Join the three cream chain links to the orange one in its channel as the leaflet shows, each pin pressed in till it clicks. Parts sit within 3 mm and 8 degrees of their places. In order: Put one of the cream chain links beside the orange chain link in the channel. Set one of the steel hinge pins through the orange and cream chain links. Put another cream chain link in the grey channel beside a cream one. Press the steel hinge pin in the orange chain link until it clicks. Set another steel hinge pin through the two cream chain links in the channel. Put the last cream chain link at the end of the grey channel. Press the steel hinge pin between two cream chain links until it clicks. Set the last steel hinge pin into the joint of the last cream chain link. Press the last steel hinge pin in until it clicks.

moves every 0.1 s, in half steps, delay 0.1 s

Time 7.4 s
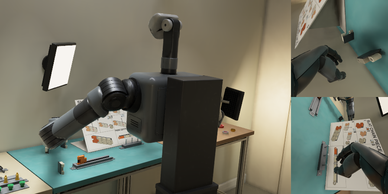C511 R497638734494593537402500482020t517528624i525565624m506565624r487540567e591603667 L377641697424544548446498416034t517478624i526428625m506428625r487460567e412596571

L561516530471506450500e461368573
L560506521470506455500
L553498512472506463500
L537492504478506473500
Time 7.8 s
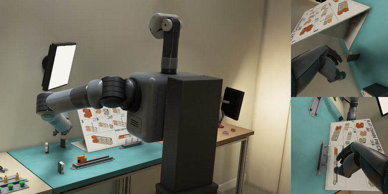C511 R497638733494593537402500482020t517528624i525565624m506565624r487540567e591603666 L392644704449577537442501419034t517478624i526428625m506428625r487460567e407568587

L518494499488502486500
L505498497
hold
L500500500499500498500
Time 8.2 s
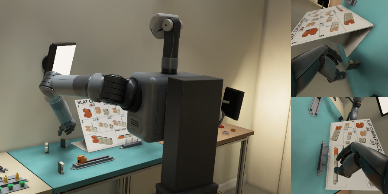C511 R497638733494593537402500482020t517528624i525565624m506565624r487540567e591603667 L394643703454582534441500419034t517478624i526428625m506428625r487460567e409560591

hold
hold
hold
hold
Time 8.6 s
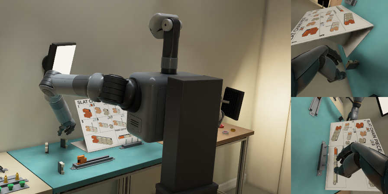C511 R497638734494593537402500482020t517528624i525565624m506565624r487540567e591603667 L394644704454582533441500419034t517478624i526428625m506428625r487460567e409559592

hold
L502498499
hold
hold
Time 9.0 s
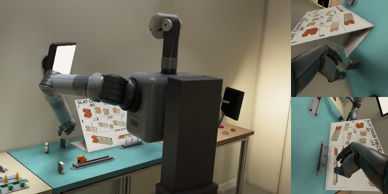C511 R497638733494593537402500482020t517528624i525565624m506565624r487540567e591603667 L395643704454582533441500419034t517478624i526428625m506428625r487460567e409559592

L500500500
hold
L499510503
L500526509500502500500
L502536512
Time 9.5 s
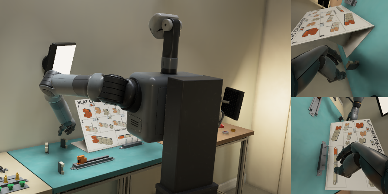C511 R497638733494593537402500482020t517528624i525565624m506565624r487540567e591603667 L395646705455582534440500420034t517478624i526428625m506428625r487460567e410561593

L500538509m500501500
L500534504t500495500i500505500m500505500
L500530500
L500524500i500505500m500505500
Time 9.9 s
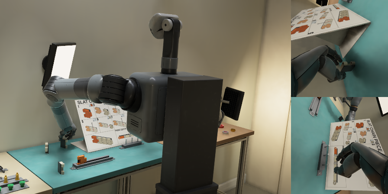C511 R497638734494593537402500482020t517528624i525565624m506565624r487540567e591603667 L395653706455583534440500420030t517476624i526430625m506431625r487460567e412567596

L502522499t500496500i500505500m500505500
L500512500t500496500i500505500m500505500
Li500505500m500505500
Lt500496500i500505500m500505500
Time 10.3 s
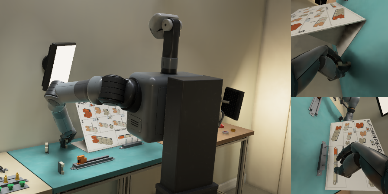C511 R497638734494593537402500482020t517528624i525565624m506565624r487540567e591603666 L395657706455582534440500420017t517471624i525437625m506437625r487460567e413570596

Lt500496500i500505500m500505500
Lt499500500i499506500m500506500
Lt500496499i500502499m500502499r500500499
Lt501491498i500502499m500502498r500500497
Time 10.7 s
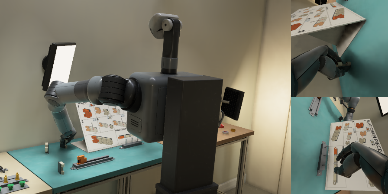C511 R497638733494593537402500482020t517528624i525565624m506565624r487540567e591603667 L395657706455582534440500420014t517472624i525441625m506441626r487460567e413570596

Lt501486496i500502498m500502497
Lt501488497i500504499m500504498r500500497
Lt501489497i499507498m500506498r500500497
R500504500 L499494498m500507498r500500497
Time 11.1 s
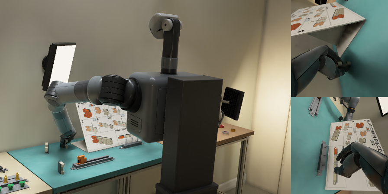C511 R497638733494593537402500482020t517528624i525565624m506565624r487540567e591603667 L395657706455582534440500420013t517468623i525439625m506440625r487460563e413570596

R499524498 L495474491r500500497
R496540498 L495452482500504496500
R496544498 L504444463496512489500r500500497
R499542498 L517450442492520486500
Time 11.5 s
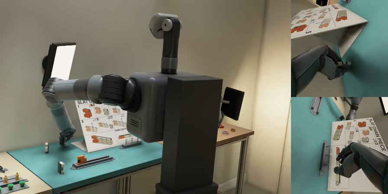C511 R496644733494593536402500482020t517528624i525565624m506565624r487540567e590605665 L394650703457583535438501421012t517469624i525440625m506440625r487460560e410559594

R499536498 L531466425489526485500
R500530500t500504500i500497500m500497500 L544482415486534487500r500499498
R500522500t500505500i500496500m500496500 L551490416484540493500e500442484
R500516500t500505500i500496500m500495500 L556492424486546496500e496464477
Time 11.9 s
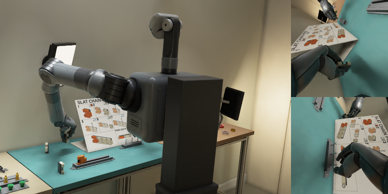C511 R496652733494593537402500483017t517530624i525564624m506564624r487540567e589606664 L402643687472589536422501437012t517469624i525440625m506440625r487459558e409542589

R499512498t500505500i500496500m500495500 L560492431486550499500r500498499e498474485
R499508498t500504500i500496500m500495500 L561492438487552501500e501480493
Rt500504500i500495500m500495500 L559492446489554501500e501486493
Rt500505500i500495500m500495500 L557492451491554500500e501494497
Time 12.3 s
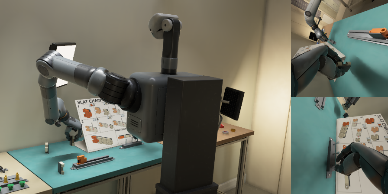C511 R496654733494593537402500483005t517536624i525558625m506557625r487540567e589607664 L417641672486592536403495474012t517469624i525440625m506440625r486457556e408538585

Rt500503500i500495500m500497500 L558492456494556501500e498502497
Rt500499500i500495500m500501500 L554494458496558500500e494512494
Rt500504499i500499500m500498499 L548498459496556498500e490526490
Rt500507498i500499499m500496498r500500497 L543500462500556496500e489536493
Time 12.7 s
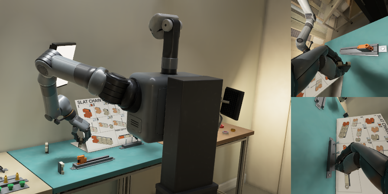C511 R496654733494593537402500483002t517536624i524553625m506557625r487540567e589607664 L428640664498593537401494511012t517469624i525440625m506440625r486457556e407540583

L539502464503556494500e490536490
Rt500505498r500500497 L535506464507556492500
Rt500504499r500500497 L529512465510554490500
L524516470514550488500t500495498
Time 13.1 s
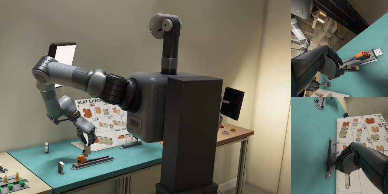C511 R496654733494593537402500483000t517539623i524554624m506556625r487540563e589607664 L438641655521590537416497554000t518460621i524446623m506446623r486457556e405546582

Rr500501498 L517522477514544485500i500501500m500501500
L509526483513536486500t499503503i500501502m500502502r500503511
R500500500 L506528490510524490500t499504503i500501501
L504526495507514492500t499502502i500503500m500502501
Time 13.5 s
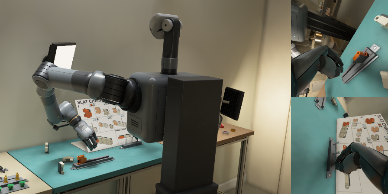C511 R496654733494593537402500483000t517538624i524554624m506556625r487541561e589607664 L440645651538584538432498574000t517460622i524446625m506447624r487459561e405553584

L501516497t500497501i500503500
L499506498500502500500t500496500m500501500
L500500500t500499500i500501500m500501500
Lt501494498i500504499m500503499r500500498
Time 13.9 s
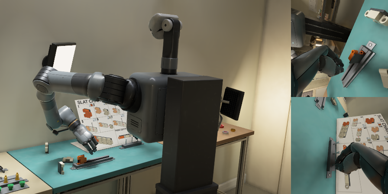C511 R496654733494593537402500483000t517538624i524554624m506556625r487541561e589607664 L441648651542583537436498577000t517460624i524448625m506449625r487460567e405555585

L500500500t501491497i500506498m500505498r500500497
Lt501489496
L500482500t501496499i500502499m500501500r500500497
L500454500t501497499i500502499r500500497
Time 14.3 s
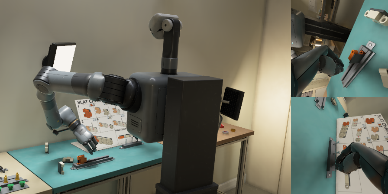C511 R496654733494593537402500483000t517538624i524554624m506556625r487541561e589607664 L441648651542583537436498577000t516459623i524449625m506451624r487460564e405554584

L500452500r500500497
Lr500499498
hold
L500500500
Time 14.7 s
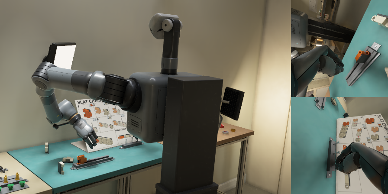C511 R496654733494593537402500483000t517538624i524554624m506556625r487541561e589607664 L441641650542583538436498577000t517459623i524448625m506450624r487459561e405550582

hold
Lt500499499i500499500m500501499
Lt500511502i502484503m500507491r500500501
Lt499528503i503465503m500512473r500500502
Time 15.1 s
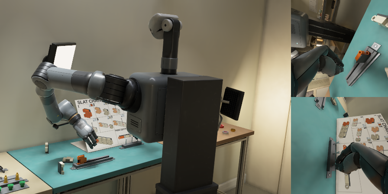C511 R496654733494593537402500483000t517538624i524554624m506556625r487541561e589607664 L441641650542583537436498577000t517461623i524445625m506452623r487459561e405550582

Lt497543501i504459501m500508459r500501504
Lt501539498i504463496m500499462r500501505
Lt501527496i502477495
Lt502515496
